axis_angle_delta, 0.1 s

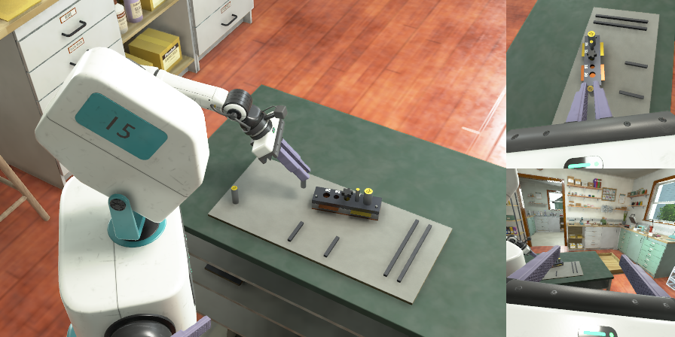R 191 -297 466, 84 54 -7, 53 -84 -8, 128. L 465 397 113, 57 -22 -79, -35 -94 1, 13. Base. Camera 161 -837 1363, 10 71 -70, 98 -19 -5

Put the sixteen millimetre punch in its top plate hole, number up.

right position: 0.0 0.0 0.0
left position: 4.2 -2.1 0.2; rotation: 0.03 -0.14 -0.99 3.5; gripper: 0.8
base: 0.0 0.0 0.0
